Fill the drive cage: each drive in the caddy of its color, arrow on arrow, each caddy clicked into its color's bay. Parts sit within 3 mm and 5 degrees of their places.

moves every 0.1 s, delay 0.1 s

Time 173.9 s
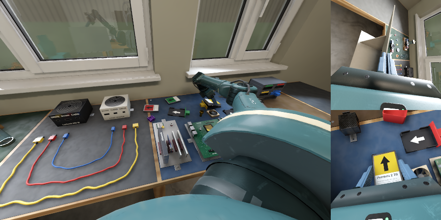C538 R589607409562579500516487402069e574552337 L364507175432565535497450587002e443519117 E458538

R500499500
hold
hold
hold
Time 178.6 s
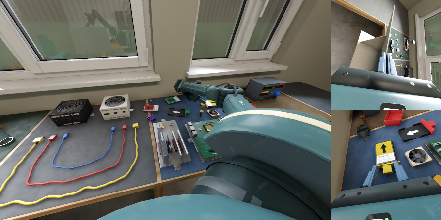C538 R570604408580558511514500401043e565556340 L364507175432565535497450587002e443519117 E458538

R502512501
R503515501501500499500
R503514501
R502510500
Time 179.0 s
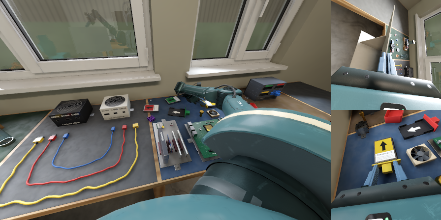C538 R571610408581557512515500401041e564559340 L364507175432565535497450587002e443520117 E458538

R501504500
hold
hold
R500500500500500500460
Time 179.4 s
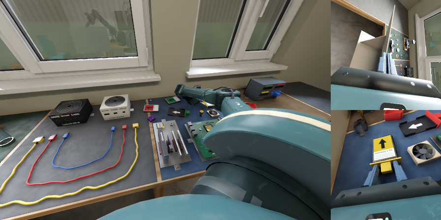C538 R572611408581557513515500401041e564559340 L364507175432565535497450587002e443519117 E458538

hold
hold
hold
hold
